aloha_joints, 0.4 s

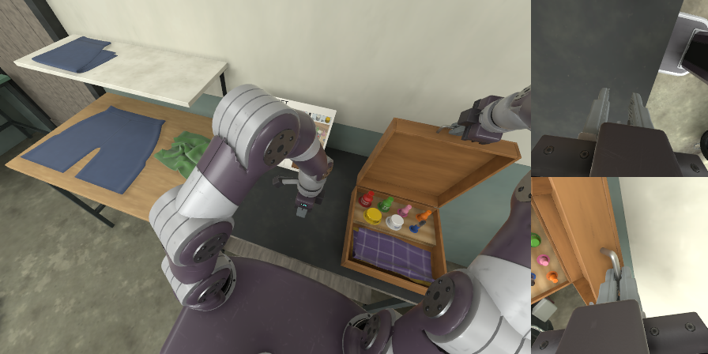R joints 16 16 16 73 17 37 -117, 617 -306 407, 63 1 -77, 77 0 63, 8. L joints -28 14 24 110 0 32 -61, 359 29 181, 0 0 -100, -100 -1 0, 28. Torso joints 732. Base. Head 21 54. Camera 11 25 799, 55 21 -81, 36 -93 0
[-0.492, 0.242, 0.412, 1.919, -0.003, 0.567, -1.065, 0.30, 0.277, 0.287, 0.285, 1.276, 0.305, 0.650, -2.036, 0.08, 0.732, 0.000, 0.000, 0.000, 0.363, 0.936]

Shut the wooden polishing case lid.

[-0.491, 0.243, 0.412, 1.918, -0.003, 0.566, -1.065, 0.30, 0.336, 0.031, 0.357, 1.547, 0.298, 0.683, -2.094, 0.07, 0.732, 0.000, 0.000, 0.000, 0.363, 0.936]
